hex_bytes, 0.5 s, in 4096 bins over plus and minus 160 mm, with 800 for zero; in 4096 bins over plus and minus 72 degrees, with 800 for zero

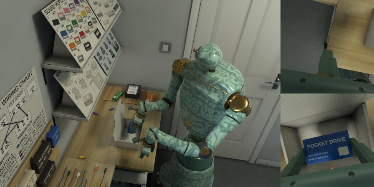R 11 1269 1278, -34 94 6, 16 0 99, 99. L 67 1237 998, -25 97 3, 16 1 99, 0. Base. Camera 1375, 3 61 79, 100 -5 0

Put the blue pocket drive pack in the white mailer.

79B7E89398027FF7F92ED800800800800800800FFF800800800
